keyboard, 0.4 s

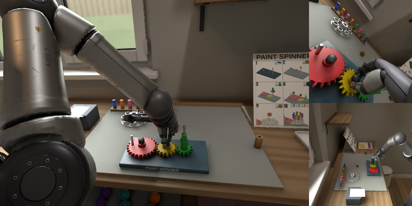R 16 362 486, 0 100 0, 33 0 94, 16, tips 13 21 105, 20 51 105, 5 49 106, -8 34 56. Base. Camera 435, -3 43 90, 100 6 0

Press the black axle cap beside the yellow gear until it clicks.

> r3 x16 thumb 0 3 -1 index 0 -2 -1 middle 0 3 0 ring 0 0 -2
